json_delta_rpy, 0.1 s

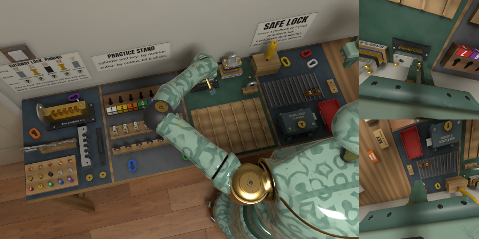R 420 -261 248, 1 -1 -100, 1 100 -1, 0. L 561 243 79, 27 -1 -96, 0 100 -1, 11. Base. Camera -41 447 1258, 35 -7 -93, -21 -98 0

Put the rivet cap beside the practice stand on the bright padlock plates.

{"left": {"position": {"x": -0.3, "y": 0.0, "z": -1.3}, "rotation": {"roll": 0.1, "pitch": 0.3, "yaw": 0.0}, "grip": 0.00}}
